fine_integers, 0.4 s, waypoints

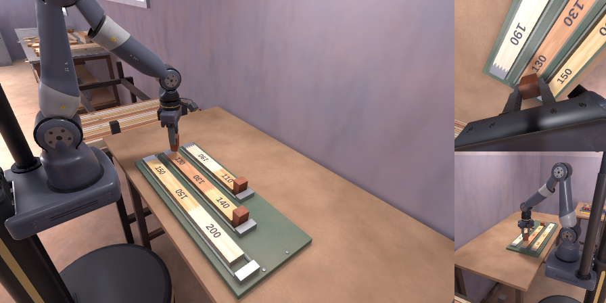R 386 -47 115, 0 0 -100, -64 -77 0, 35. Base. Camera 45 -805 590, 51 66 -54, 80 -60 2
38601,-4675,11462,-29504,10730,-67,3469,0,0,0

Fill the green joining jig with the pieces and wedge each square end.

36835,-14614,11373,-28543,13258,-22,2474,1,10,0
